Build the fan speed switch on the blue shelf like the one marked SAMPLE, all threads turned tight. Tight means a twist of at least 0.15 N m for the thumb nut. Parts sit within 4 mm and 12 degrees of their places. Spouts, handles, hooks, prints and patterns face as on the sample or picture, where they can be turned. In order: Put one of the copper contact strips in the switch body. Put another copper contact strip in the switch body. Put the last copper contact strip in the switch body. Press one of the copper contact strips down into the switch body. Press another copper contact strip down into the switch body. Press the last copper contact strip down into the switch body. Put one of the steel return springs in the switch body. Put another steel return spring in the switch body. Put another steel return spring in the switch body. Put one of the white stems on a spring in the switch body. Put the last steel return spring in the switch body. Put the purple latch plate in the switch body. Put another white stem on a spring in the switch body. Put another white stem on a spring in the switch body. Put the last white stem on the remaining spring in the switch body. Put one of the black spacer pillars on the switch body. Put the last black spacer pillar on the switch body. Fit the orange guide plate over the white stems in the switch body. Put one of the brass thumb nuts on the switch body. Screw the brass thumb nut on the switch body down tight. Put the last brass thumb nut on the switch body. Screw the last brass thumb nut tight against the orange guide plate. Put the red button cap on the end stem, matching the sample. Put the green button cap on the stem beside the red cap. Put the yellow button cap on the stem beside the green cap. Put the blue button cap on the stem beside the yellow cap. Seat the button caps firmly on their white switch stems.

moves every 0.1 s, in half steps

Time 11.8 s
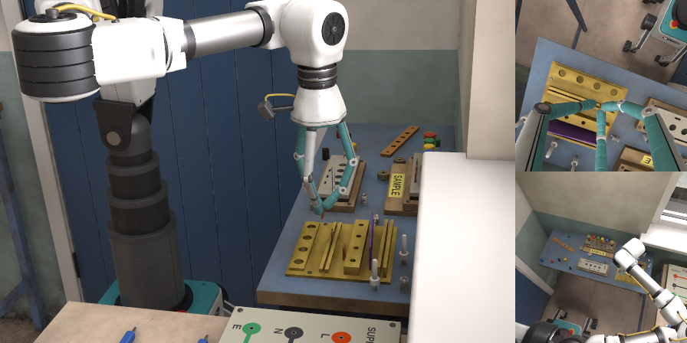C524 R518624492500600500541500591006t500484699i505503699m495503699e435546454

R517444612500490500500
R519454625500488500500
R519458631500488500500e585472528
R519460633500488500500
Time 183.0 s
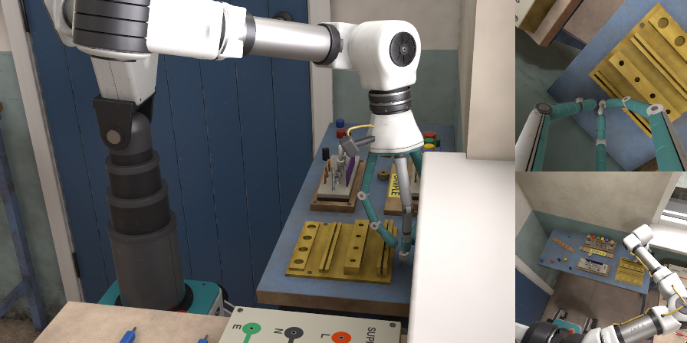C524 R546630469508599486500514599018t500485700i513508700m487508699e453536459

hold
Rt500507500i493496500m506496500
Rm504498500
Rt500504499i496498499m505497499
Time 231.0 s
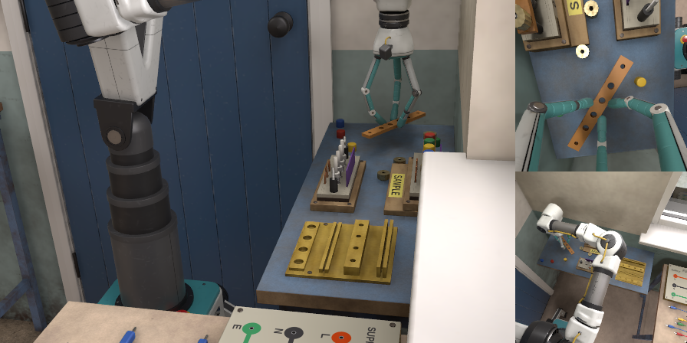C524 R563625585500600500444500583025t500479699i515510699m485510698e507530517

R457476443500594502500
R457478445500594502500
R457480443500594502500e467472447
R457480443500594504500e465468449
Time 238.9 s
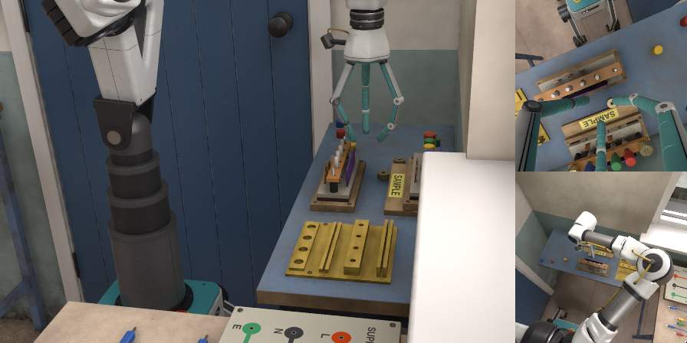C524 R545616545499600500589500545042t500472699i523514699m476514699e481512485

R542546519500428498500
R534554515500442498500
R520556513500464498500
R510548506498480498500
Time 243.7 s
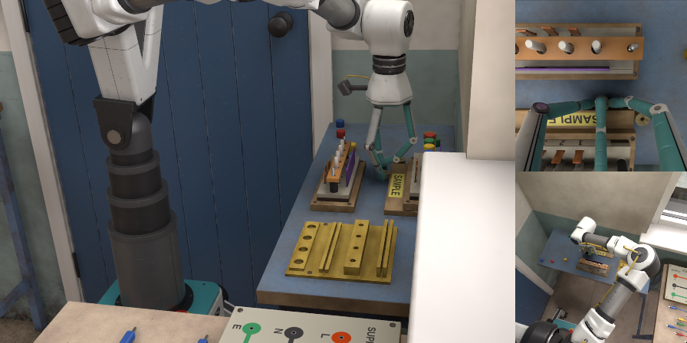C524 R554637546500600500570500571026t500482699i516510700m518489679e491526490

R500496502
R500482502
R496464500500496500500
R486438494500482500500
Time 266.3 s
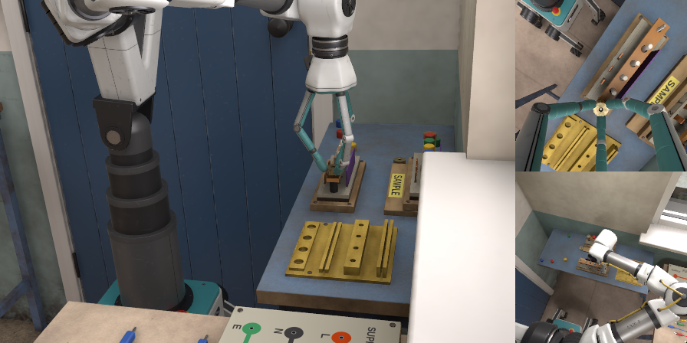C524 R525621522500600500597500475018t500485698i513507699m487508699e458523465

R498498500500646500500e496494500
R498498500500646500500i478493492
R498498502500646500500e498492502
R498498502500624500500
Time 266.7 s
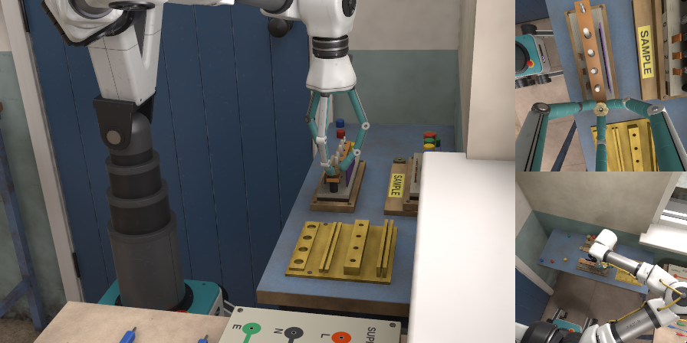C524 R526621522500600500549500413018t500485698i513508699m487508699e458522465

R498498502500580500500
R498498502500540500500
hold
hold
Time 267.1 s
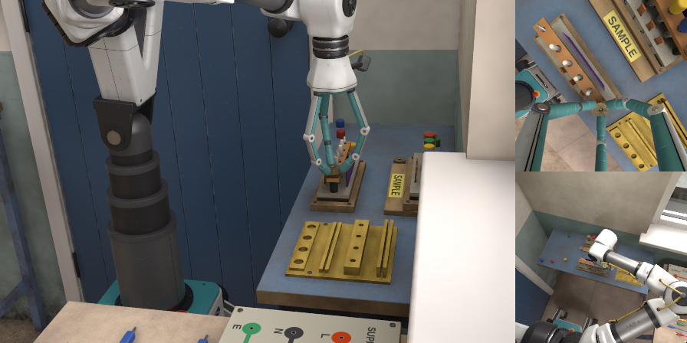C524 R526621522500600500517500401018t500485698i512508699m487508699e458521465

hold
hold
Rt500507498i489496496m511494496
Rt500501500i500500501m500500501
Rt500499500i501501500m499500500
Rt500498500i501501500m499501500
R498498502i501501499m498501499
Rt500499500
Rt500499500
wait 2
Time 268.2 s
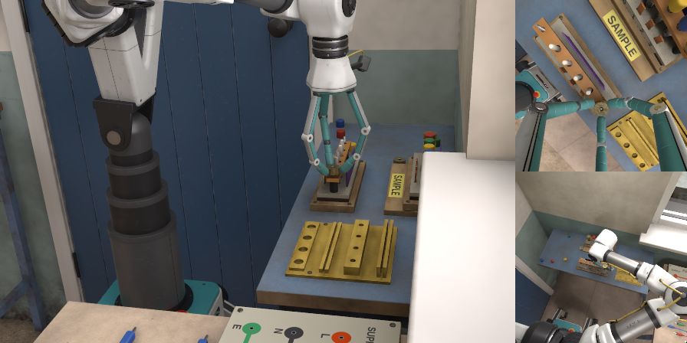C524 R525621522500600500516500401024t500481699i515509699m484510699e458521465

Rt500501500
R498494502500494498500
R498486502500480498500
R498482502500452500500e494498498
R498484502498416500500e494496498
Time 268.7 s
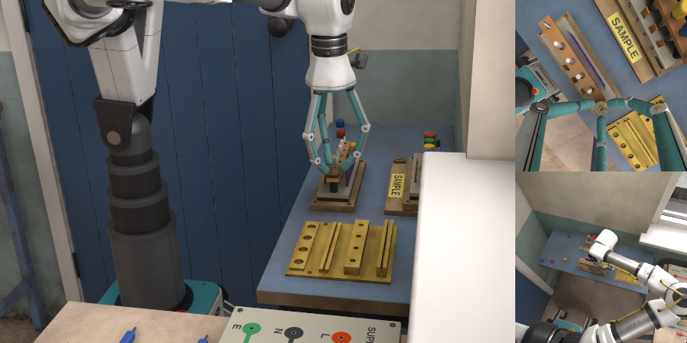C524 R525620521500600500522500402024t500482699i515510699m483510699e457521465

R500490502498388500500i501500500e498504498
R500496504498372500500t500499500i502501500m499500500e498508496
R500498502500366500500t500498500
R498498502500362500500i502500501
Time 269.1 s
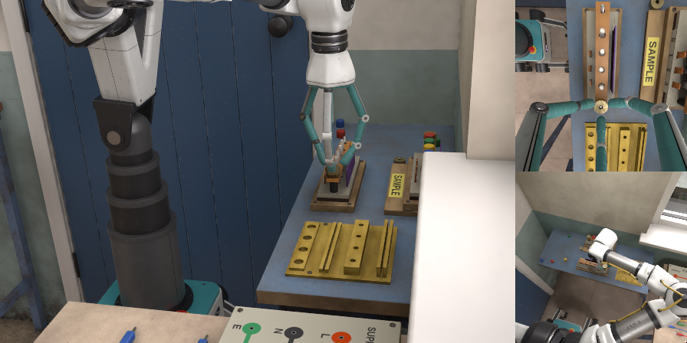C524 R526619522500600500572500431025t500482699i516510699m483510699e457521465

R498498502500362500500i501500501e496514494
R498498502498360500500t500499501
R500498504498360500500
R498498504498360500500e498510496
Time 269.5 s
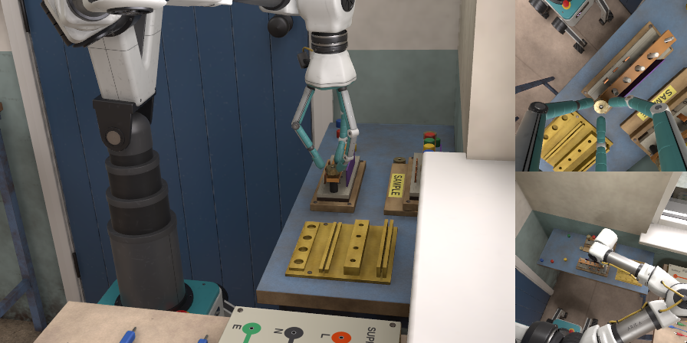C524 R525619521500600500600500509028t500480700i518510700m483510699e457523464

R500498502500362500500
R500496502500362500500e496508496
R498496502500362500500
R498498502498360500500e496506496
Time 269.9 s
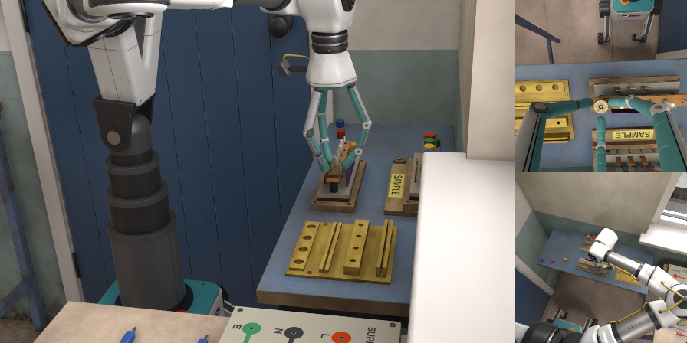C524 R526619522500600500573500568028t500479700i518510700m483510699e457525464

R498498502498360500500
R498498502498360500500
R498498504500362500500e496508496
R500498502500362500500
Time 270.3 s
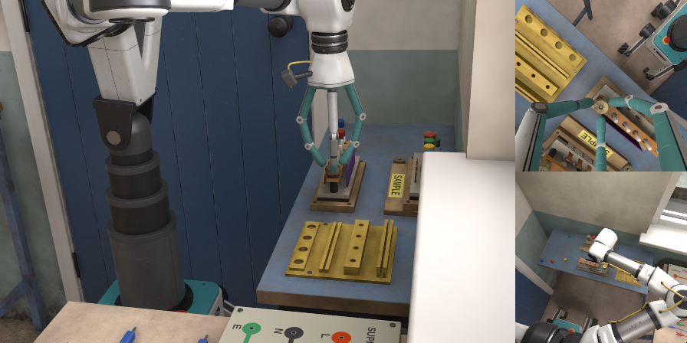C524 R525619521500600500505500600028t500479700i518510700m483510699e457526463

R500498502500362500500
R500496502498360500500e498510496
R498498502498360500500
R498498504500360498500e494506496
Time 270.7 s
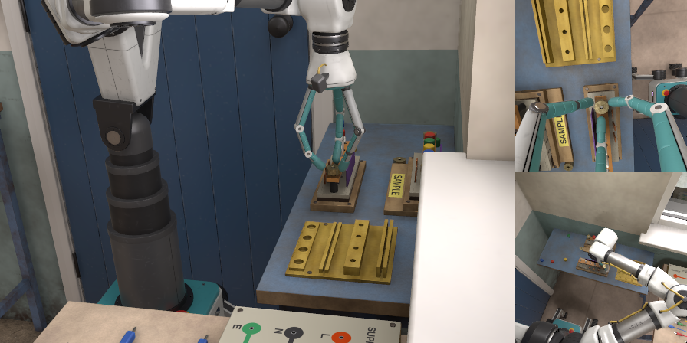C524 R526619521500600500435500576028t500479700i518510700m483510699e457527463

R498498504500362500500
R498498502500362500500
R500496502498362500500e496508496
R498498502500360500500
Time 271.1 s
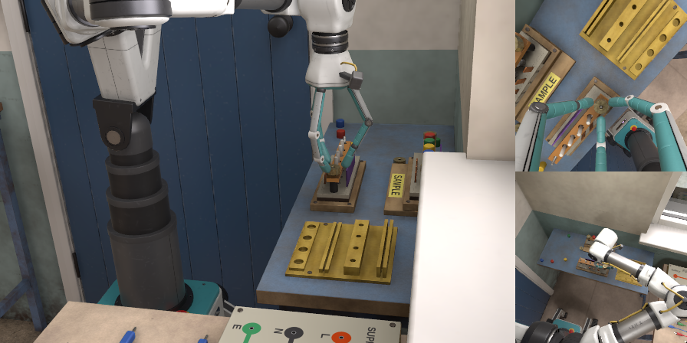C524 R525619521500600500400500502028t500479700i518510700m483510699e457528463

R498502502500376500500
R498508502500404500500
R498512502500438498500e498508498
R500508502500466498500e498506498
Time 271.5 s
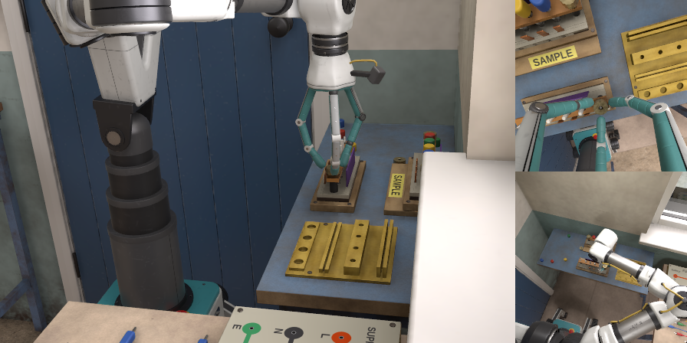C524 R525620521500600500416500446028t500479700i518510700m483510699e457530462

Re496502498
R500500504
hold
hold
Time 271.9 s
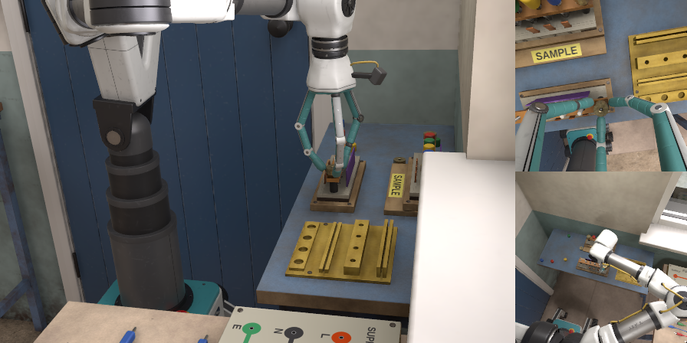C524 R526621521500600500419501441028t500479700i518510700m483510699e457530462

hold
Rt500506500i495497500m503498501
hold
Rt500506500i495497500m504498501
Rt500502499i498499499m502499499
Rt500508497i490495496m510495496
R498498502t500514495i483490493m517490493
Rt500517494i478487491m522487491
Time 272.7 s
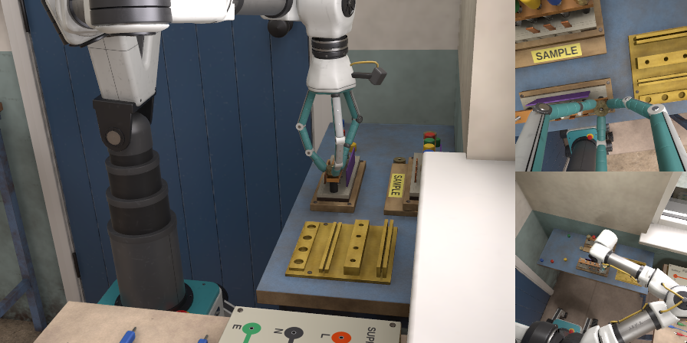C524 R526621522500600500419501441018t500485699i513508699m486509699e457530462

Ri479487491m521487491
R498496502500524500500m520487491
R498496502500566500500
R498496502500606500500e500496502
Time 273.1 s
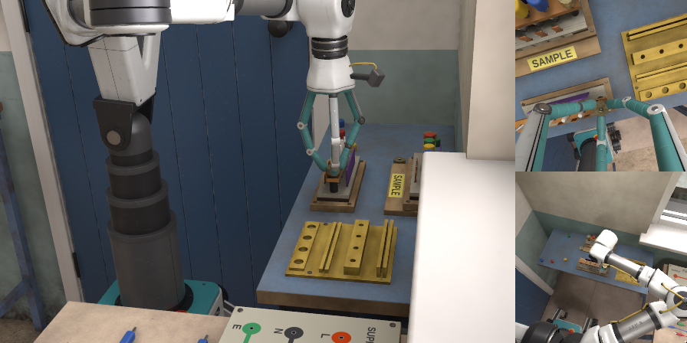C524 R525621521500600500410501457018t500485699i513508699m487508699e457530462

R498496502500630500500
R498496504500640500500
R498496504500644500500e498496500
R498496502500646500500
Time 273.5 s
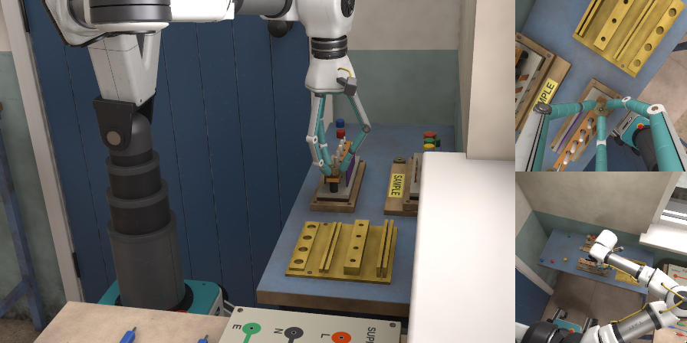C524 R525621521501600500405501531018t500485699i513508699m487508699e457529463

R500496502500646500500e500492502
R500496502500646500500
R500496502502646500500e498490502
R500496502502646500500
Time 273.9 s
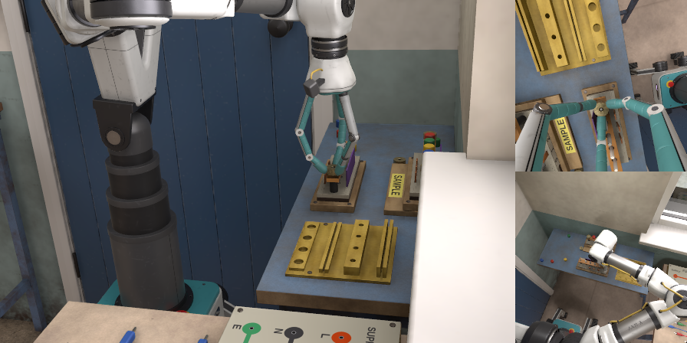C524 R525621521500600500455500589018t500486699i513508699m487509699e458528463

R500496502502646500500i480487491m519486492
R500496502500646500500e498496500
R500496502500646500500
R500496502500646500500e500494502
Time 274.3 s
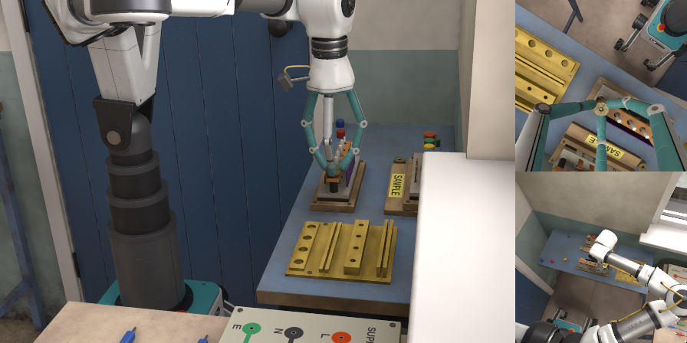C524 R525621521500600500533500594018t500485699i513508699m487508699e458527463

R500496502500646500500
R500496502500646500500e496490500
R500496502500646500500
R498496502500646500500m517486492
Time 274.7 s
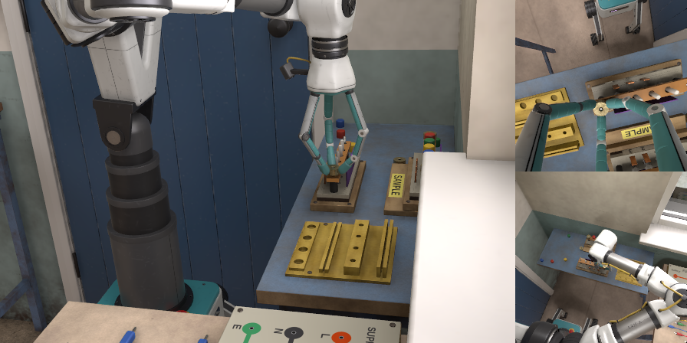C524 R525621522500600500590500543018t500485699i513507699m487508699e458526464

R498496502500646500500e496492500
R498496502500646500500
R498496502500646500500
R498498502500646500500e496492500
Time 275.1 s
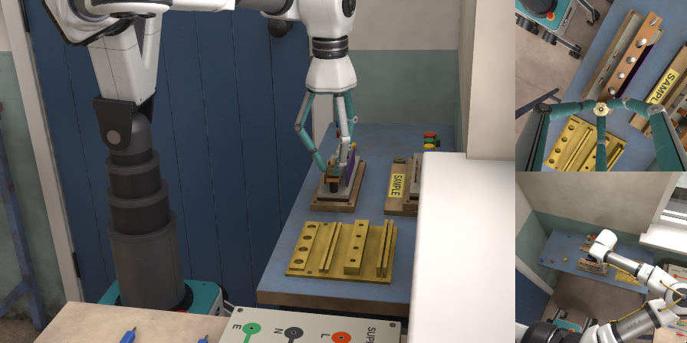C524 R525621522500600500594500465018t500485699i513507699m487508699e458525464

R498498502500646498500
R498496502500646500500
R498496502500646500500e496494500
R498496502500624500500
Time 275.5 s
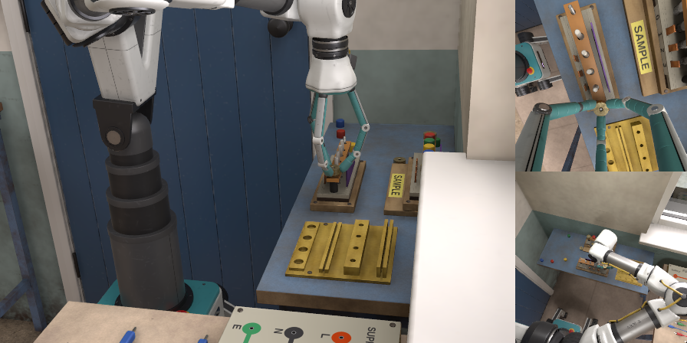C524 R526621522500600500541500409018t500485699i513507699m486508699e458523465

R498496502500580500500
R498496502500540500500
hold
hold
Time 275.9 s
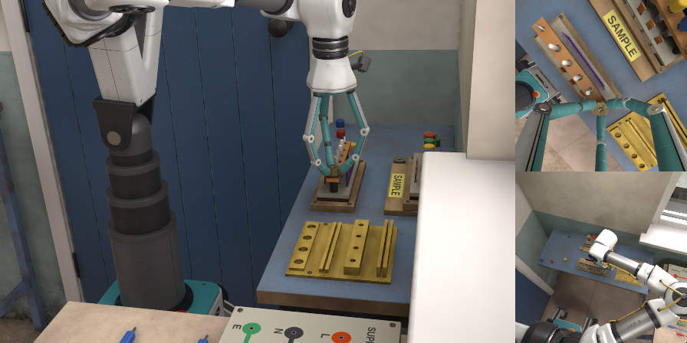C524 R525621522500600500516500401018t500485699i513507699m486508699e458523465

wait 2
Rt500509497i490493496m509493496
Rt500501500i500500501m500500501
Rt500499500i501501500m499500500
Rt500499500i501501500m499501500
Rt500498499i501501499m499501499
Rt500498499i502501499m498501499
Rt500497500m498501500
Ri502501500
hold
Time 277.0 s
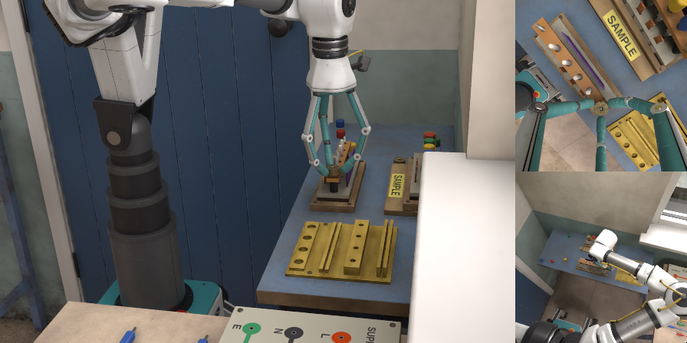C524 R525621521500600500516500401026t500480699i517510699m483510699e458523465

hold
R498494502500494500500
R498486502500480500500
R498484502500452498500
R500486502500418498500e494500498
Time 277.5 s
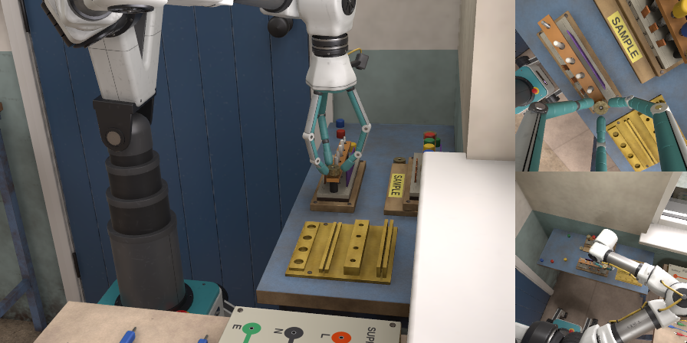C524 R525620521500600500526500403028t500480699i517510699m483510699e457523464

R500492504498388500500e500506498
R500494504498372500500e500506498
R500496504498364500500
R498498502500362500500e494510494
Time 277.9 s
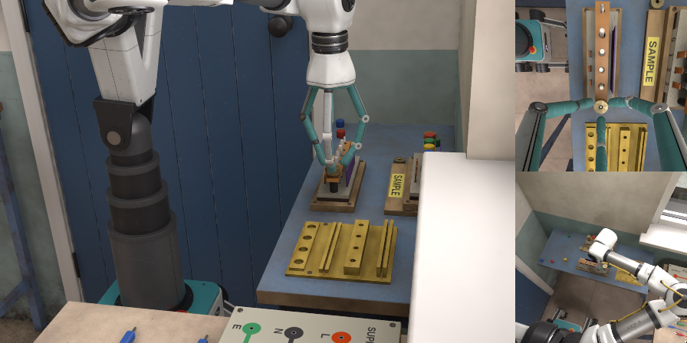C524 R526619522500600500578500438028t500480699i517510699m483510699e457523464

R498498502500362500500
R498498502500362500500
R498498502498360500500e498512496
R498498502498360500500
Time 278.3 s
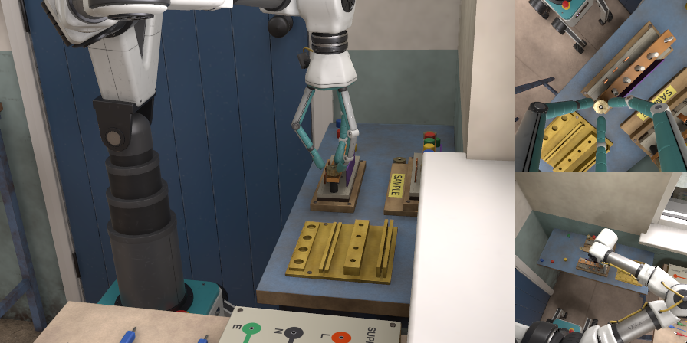C524 R525619521500600500600500499028t500480699i517510699m483510699e457525464

R498498502498360500500e496506496
R500498504500362500500
R500498504500362500500
R500498504500362500500e496506496
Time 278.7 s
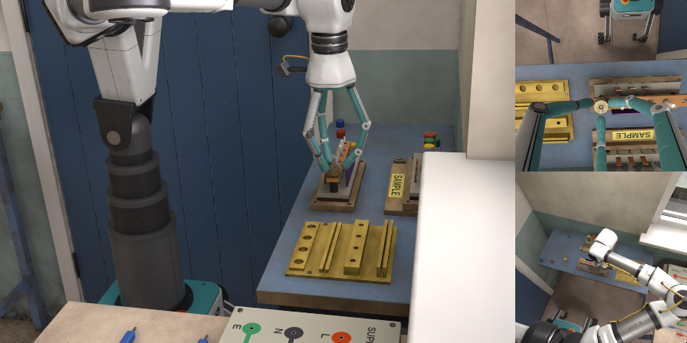C524 R525619522500600500566500575028t500480699i517510699m483510699e457526463

R498498502498360500500
R498498502498360500500
R498498502498360500500
R498498502500362500500e496510496
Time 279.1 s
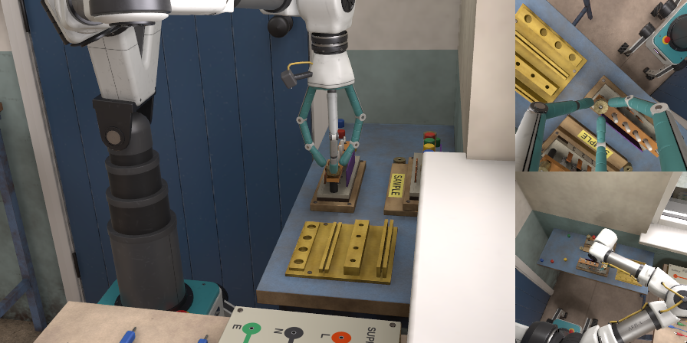C524 R525619522500600500506500600028t500480699i517510699m483510699e457527463

R500496502500362500500
R498496502500362500500
R498498502498360500500e496508496
R498498502498360498500
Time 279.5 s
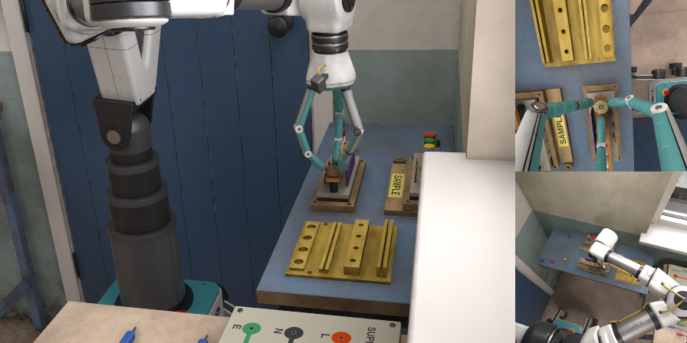C524 R525619521500600500429500570028t500480699i517510699m483510699e457529463

R500498504498360498500e496502498
R500496504500362500500
R500496502500362500500
R500496502500362500500e496510496
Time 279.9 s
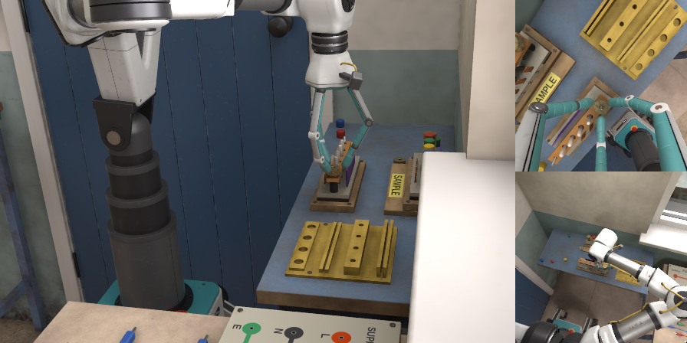C524 R526619522500600500400500502028t500480699i517510699m483510699e457529463

R498502502500376500500
R498510502498404500500
R498514502498436500500
hold
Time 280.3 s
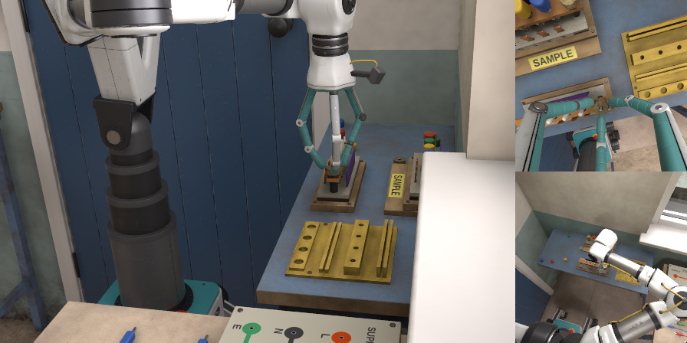C524 R526620521500600500416500446028t500480699i517510699m483510699e458531462

hold
hold
hold
hold
Rt500503500i498499500m502499500
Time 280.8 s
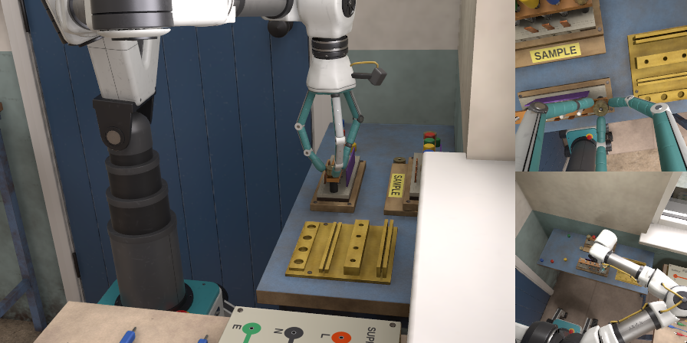C524 R525621521500600500419500441027t500480699i517510699m483510699e458531462

Rt500505500i496498500m504497500
hold
Rt500499500i496498500m504498500
Rt500499500i496498500m501500500
Rt500505499i496498499m505497498
Rt500512497i488493496m513493495
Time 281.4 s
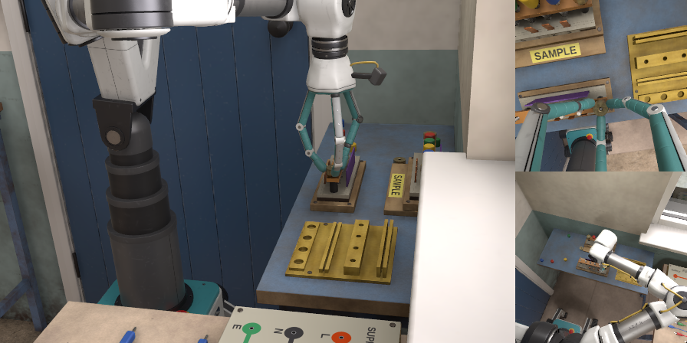C524 R525621521500600500419500441020t500483700i513508700m486508700e458531462

Rt500514496i486492494m516491494
R498498502500506500500t500512496
R498498502500544500500i486492494e496498496
R498498502500586500500
R498496502500620500500e496492502
